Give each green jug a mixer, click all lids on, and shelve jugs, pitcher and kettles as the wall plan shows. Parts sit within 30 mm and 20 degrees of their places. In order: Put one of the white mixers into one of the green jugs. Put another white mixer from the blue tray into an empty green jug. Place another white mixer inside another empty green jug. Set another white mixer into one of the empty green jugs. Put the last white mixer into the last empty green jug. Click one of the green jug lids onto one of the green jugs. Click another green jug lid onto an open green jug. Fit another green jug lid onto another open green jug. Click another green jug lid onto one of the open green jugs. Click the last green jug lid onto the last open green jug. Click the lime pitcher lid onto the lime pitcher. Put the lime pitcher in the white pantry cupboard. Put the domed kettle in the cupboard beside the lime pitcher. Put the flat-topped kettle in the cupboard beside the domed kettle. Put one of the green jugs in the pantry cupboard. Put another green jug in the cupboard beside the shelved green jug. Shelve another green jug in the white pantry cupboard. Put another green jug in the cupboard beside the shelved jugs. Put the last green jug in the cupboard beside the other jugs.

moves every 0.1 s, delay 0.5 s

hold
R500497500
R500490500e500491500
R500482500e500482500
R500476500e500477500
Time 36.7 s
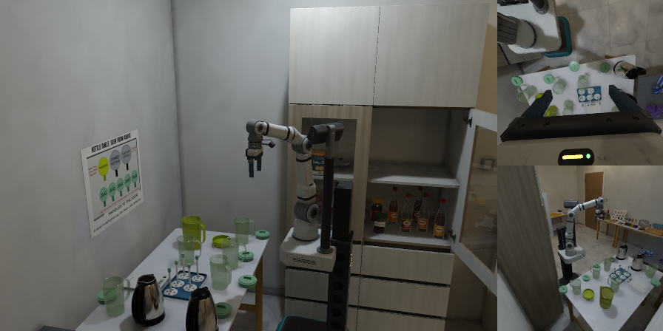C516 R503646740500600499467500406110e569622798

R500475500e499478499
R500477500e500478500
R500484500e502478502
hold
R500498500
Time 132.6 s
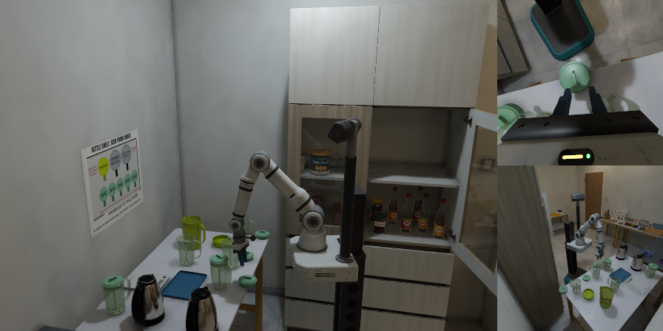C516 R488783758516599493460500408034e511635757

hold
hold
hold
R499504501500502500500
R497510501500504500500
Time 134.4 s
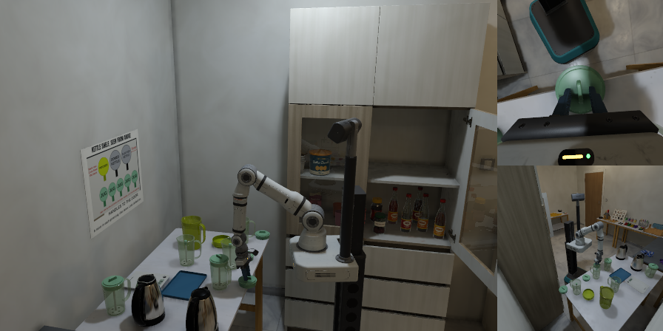C516 R492805761519598492462500408034e495655762

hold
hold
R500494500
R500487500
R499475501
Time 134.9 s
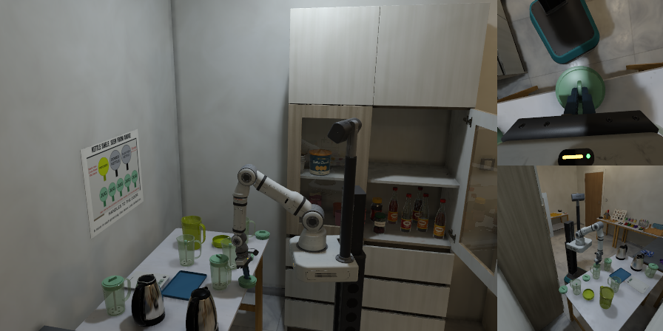C516 R492805761519598492462500408007e495654762

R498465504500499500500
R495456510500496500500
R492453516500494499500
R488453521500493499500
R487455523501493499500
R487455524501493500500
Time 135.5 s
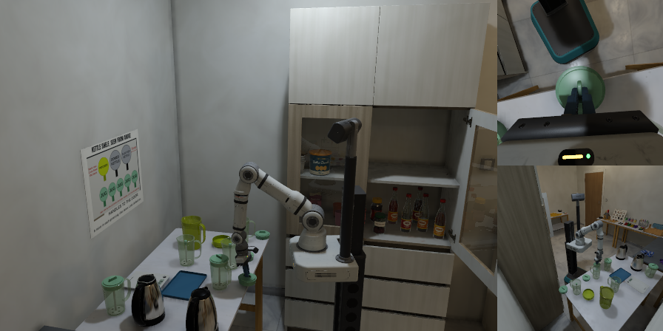C516 R492800761519598492462500408008e498650762

R487454523500493500500
R485456525500493500500
R482460528500492500500
R477470533500493500500
R472479538500493500500
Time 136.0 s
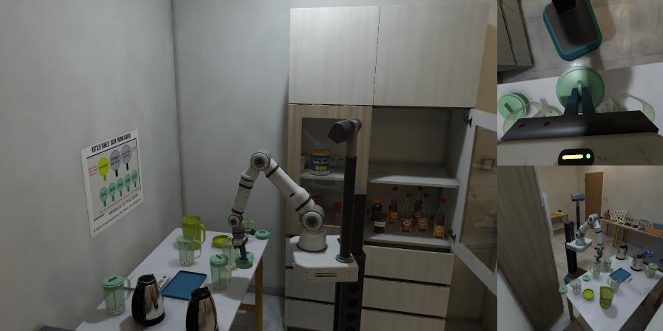C516 R488778768520598493470500405007e513633763

R470488542501493499500
R469492543501493500500
R472494539500494500500
R475494535500495500500
R482496525501497500500
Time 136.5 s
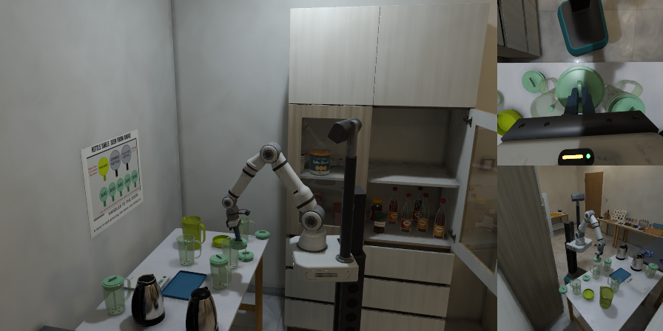C516 R478755783520598496484500401007e524626765

R489498515501498500500
R496499507
hold
hold
R500500499
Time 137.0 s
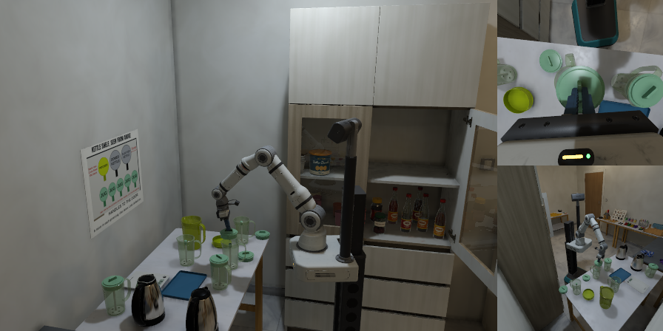C516 R464750804521598498495499400007e518633774

hold
hold
R503505500500500503500
R507511500500500506500
R512519501500500509500
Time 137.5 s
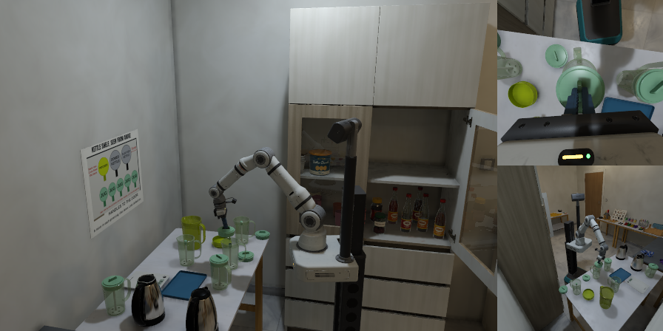C516 R461749808521598500497500400007e516635776

R515524500500500511500
R514524500500499508500
R511519500
R506514500500500497500
R502510500500500492500
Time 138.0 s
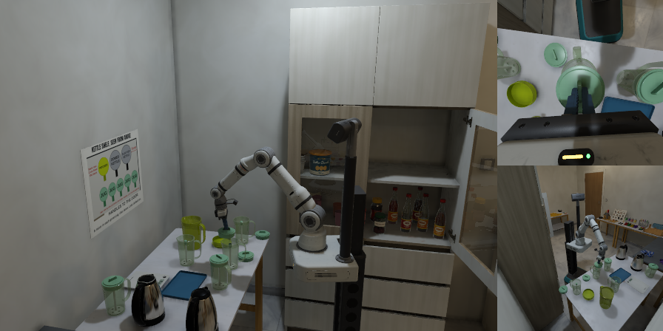C516 R462752808517598500497500400007e517634776

R498509500500500490500
R496510500500500491500
R497514500500500494500
R500517500
R501517500
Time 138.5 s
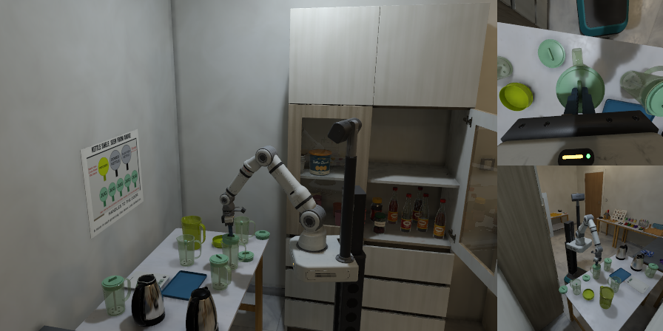C516 R468762808508600500497500400007e518634779

R502519499
hold
hold
R502515499
hold
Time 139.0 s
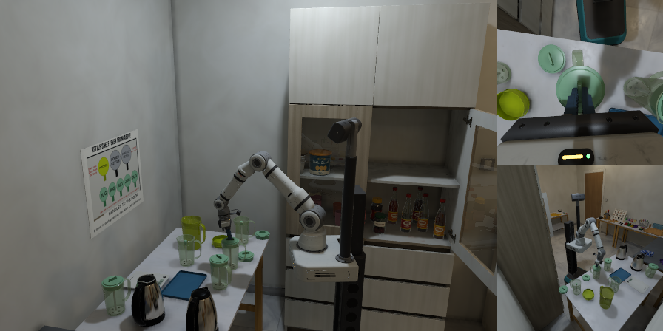C516 R467768808521598500497500400007e511641780

R501511499
R501507499
R501499499
R501492499
R500487500
R500487500
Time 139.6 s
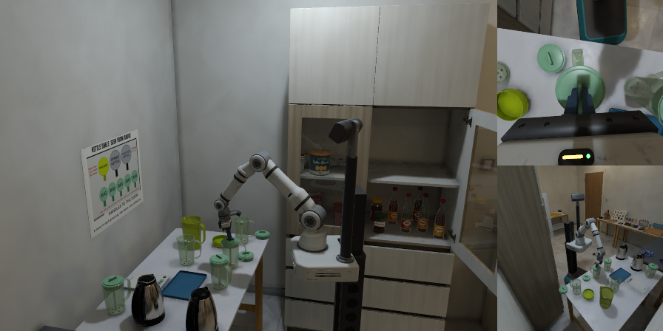C516 R467769808520598500498500400007e511642780

R500492500
hold
hold
hold
R500503500
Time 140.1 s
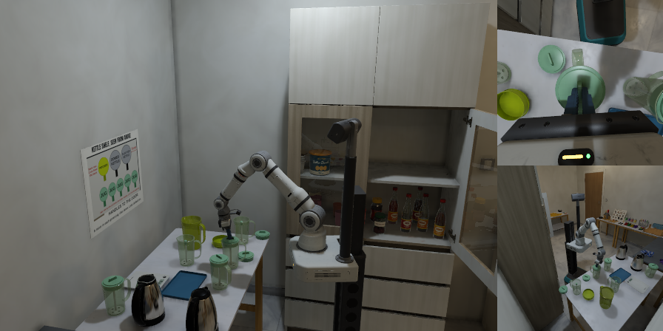C516 R467766808521598500497500400007e512640780

R500506500
R500508500
R500508500500500500527
hold
R500502500
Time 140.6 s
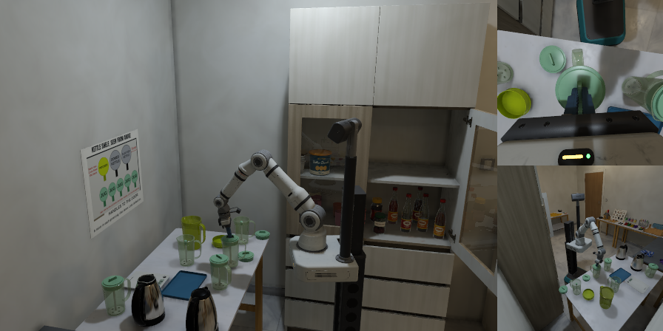C516 R467764808521598500497500400007e513639779

hold
hold
hold
hold
hold
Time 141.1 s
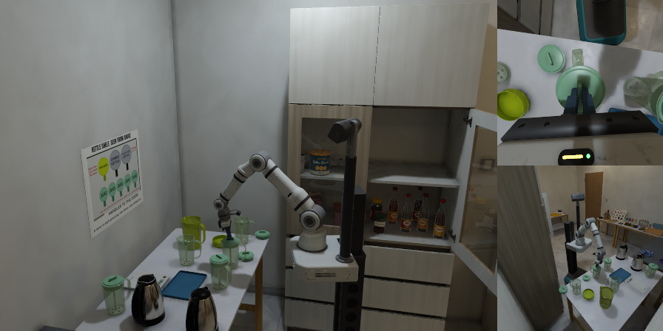C516 R467768808521598500497500400008e511641780

R500494500
R501488501
R505477503
R512472506499498501500
R524480515499494502500
R535495523499492503500
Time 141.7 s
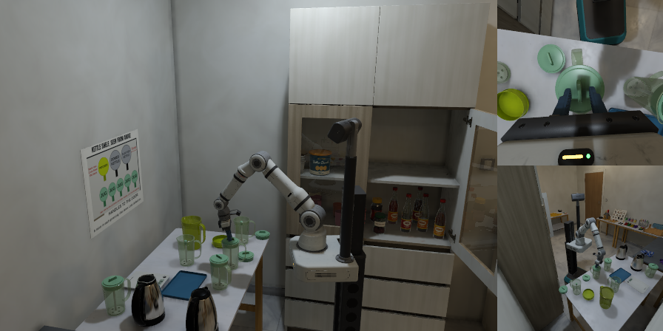C516 R467768808521598500497500400034e511641780

R539511528499491502500
R535521529499491500500
R527532526500492499500
R519539523500494499500
R512545520501495499500
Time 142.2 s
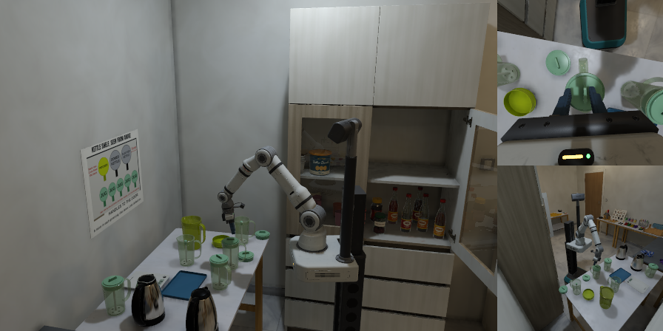C516 R472758811519598500501500400034e519634779

R507547517501496499500
R505545514501496499500
R504539512501497499500
R503527508502498499500
R500517505
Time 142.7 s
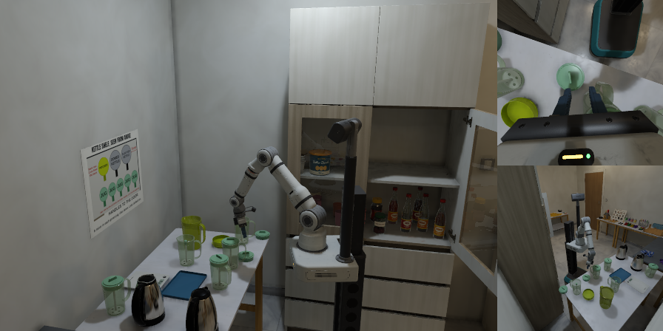C516 R488773826518598501516498401034e522637790

hold
R500503500
R500500500500500500500
hold
hold
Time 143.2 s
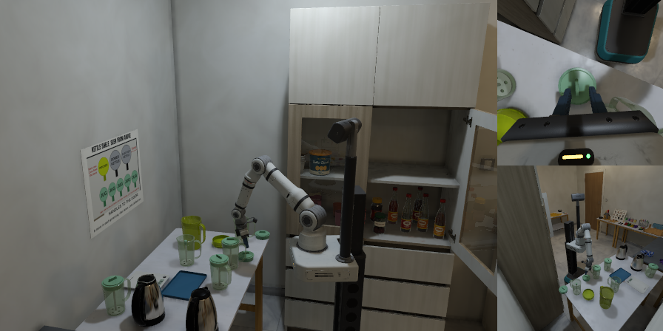C516 R491792832520598504521500402034e514652800

R499504502500502500500
R498510503500503500500
R498519504500504500500
R498525504500503500500
R498523503500502500500
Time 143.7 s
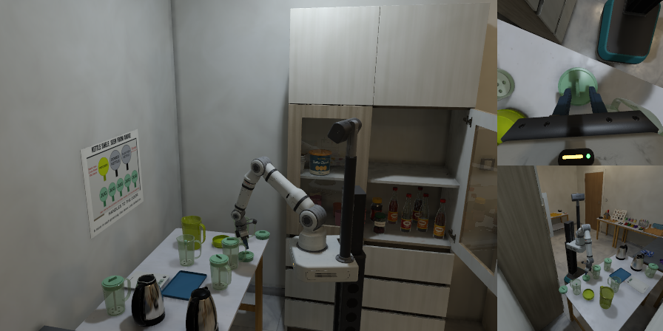C516 R491794832520598504521500402034e513654801

R499516501
R500508499
hold
hold
R500499500500500500466
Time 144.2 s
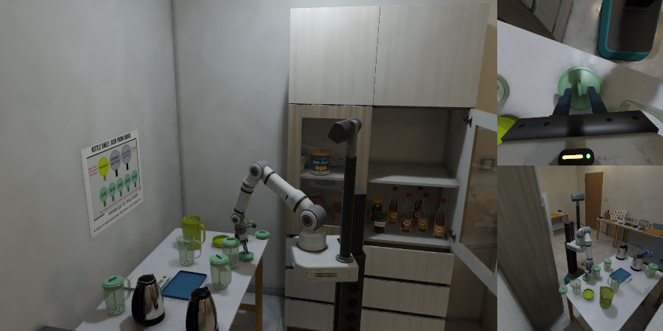C516 R490802834521598503516500401034e511660803

hold
hold
hold
hold
hold
hold
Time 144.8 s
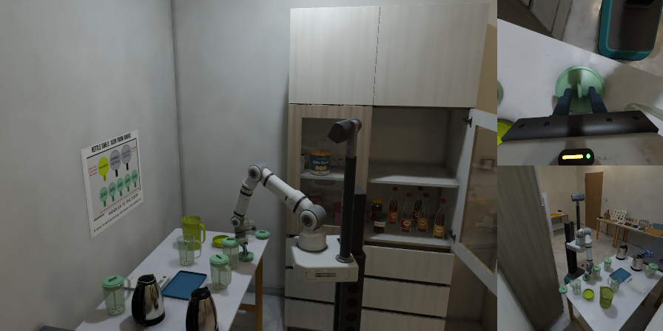C516 R490805834521598503516500401034e509663805

hold
R500494500
R500485501500501500500
R499471503500503500500
R497462505500507500500
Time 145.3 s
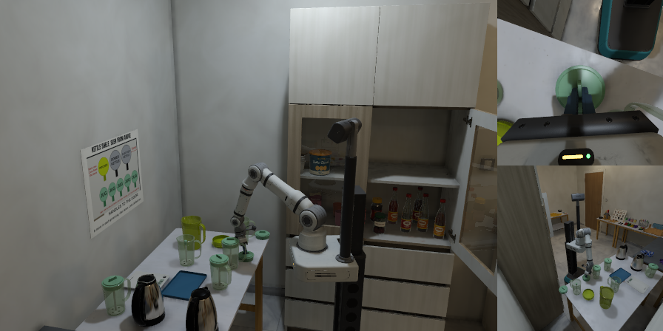C516 R489805834521598503516500401007e509663805

R492464508500512500500
R487473511500517500500
R484481512500520500500
R483485511500520500500
R482487510500520500500
R481488509500520500500
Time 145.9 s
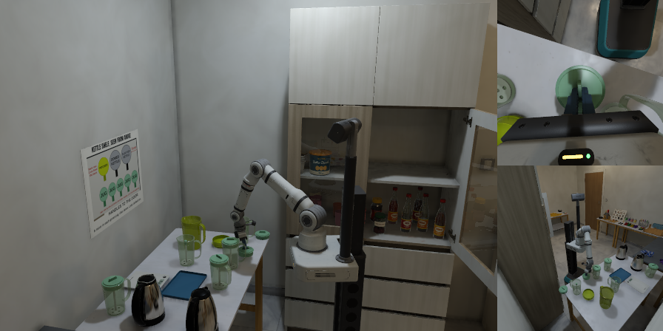C516 R489795835520598502511500401007e513656802

R480489507500520500500
R480490506500519500500
R480491504500519500500
R480491503501520500500
R481490501501520500500
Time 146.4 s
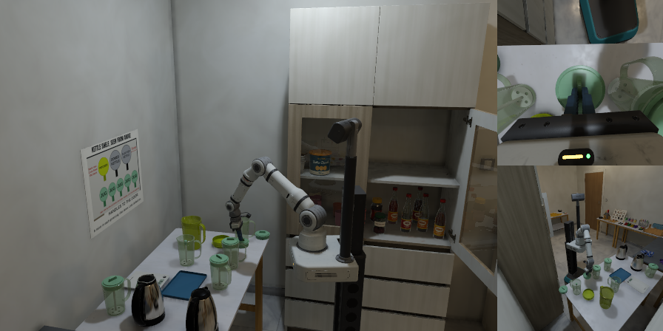C516 R481784840520598495478500402007e514654803

R481490500500520500500
R482491499500520500500
R482491498500519500500
R483490496500519501500
R483490495500520501500
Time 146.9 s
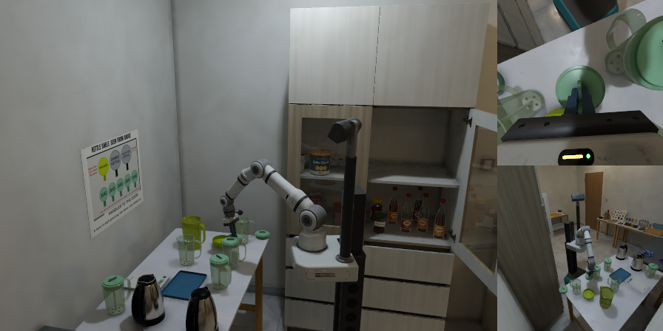C516 R471779843518598489446500416007e512658804

R484491495500520501500
R484491495500520500500
R484490494500519500500
R484490493500519500500
R484490493500520501500
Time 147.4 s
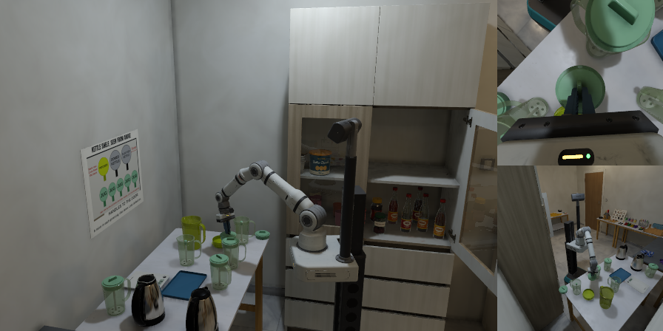C516 R461774842513598484420500440007e511660803

R484490493500520501500
R484490493500520500500
R483490493500520500500
R483490493500519500500
R483490493500519501500
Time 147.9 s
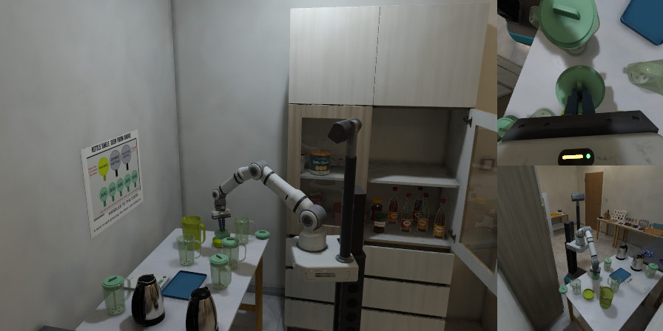C516 R453769839506598480404500472007e510659802

R482490493500520501500
R482490493500520500500
R482490493500520500500
R482490493500520500500
R481490493500519500500
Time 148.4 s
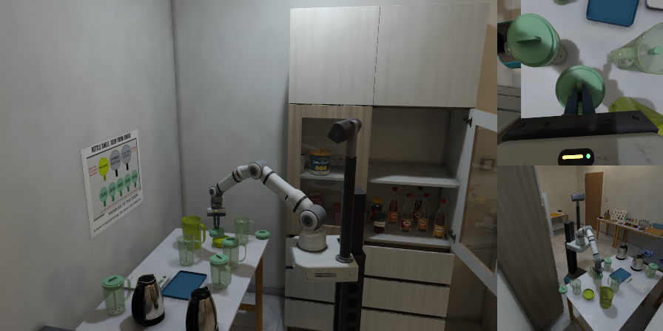C516 R445764836499598479400500504007e509658799

R481490492500519500500
R482491493500520500500
R482491493500520501500
R482492493500519501500
R482493492500519500500
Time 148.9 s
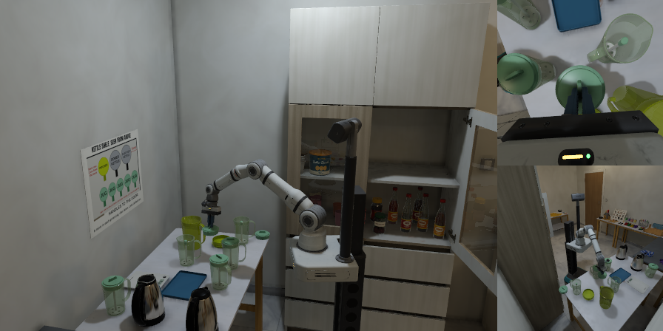C516 R436759833492598481408500539007e507657796

R483494493500520500500
R483495493501520500500
R484495493501520500500
R484495492500520500500
R483496492500520501500
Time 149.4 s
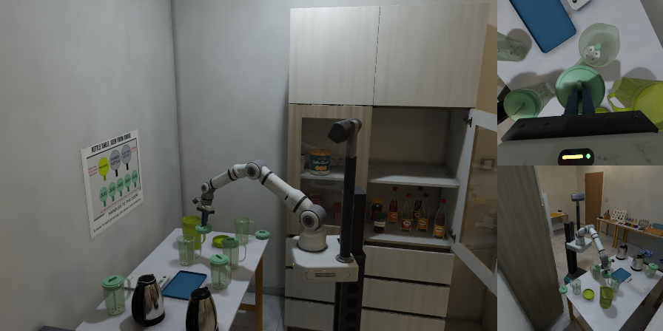C516 R426755829486598484427500568007e505656792

R484496493500520501500
R484496492500519500500
R484496492500519500500
R484498493500519500500
R486498494500517501500
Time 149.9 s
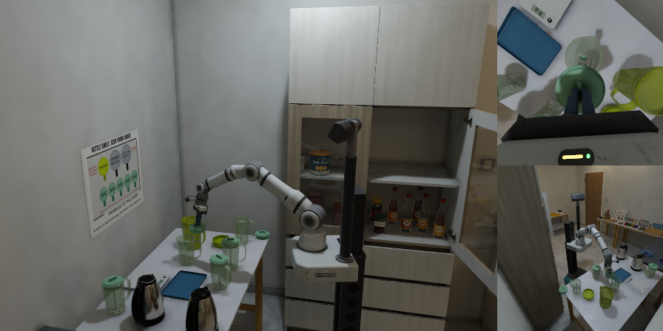C516 R416752825482598491458500591007e502657788

R490498495500513500500
R494497497500509500500
R497499498
hold
hold
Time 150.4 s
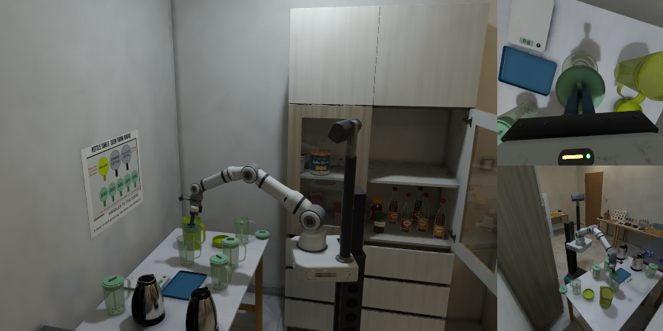C516 R409750821479598497488500599007e499659784

hold
R498504501500500498500
R495510501500499496500
R491519502500498493500
R489523502500498491500
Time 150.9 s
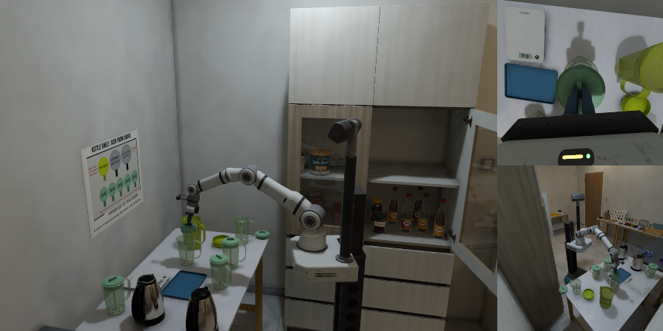C516 R404749819479598501506500600007e497661783

R490524502500498491500
R492521502500499494500
R492516501500499499500
R492511500500500503500
R496507500500500507500
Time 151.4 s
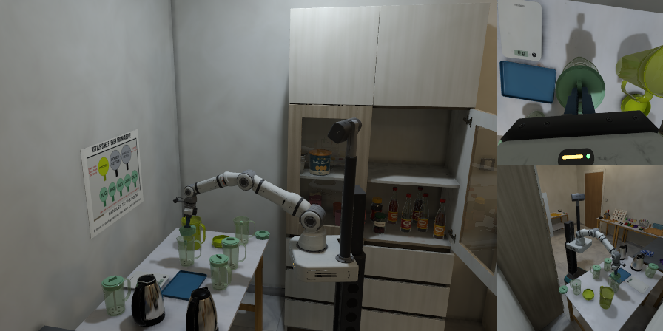C516 R402755820486599500504500600007e494668783

R501506500500500509500
R505506500500500509500
R505510499500500507500
R503515500500500504500
R501517500
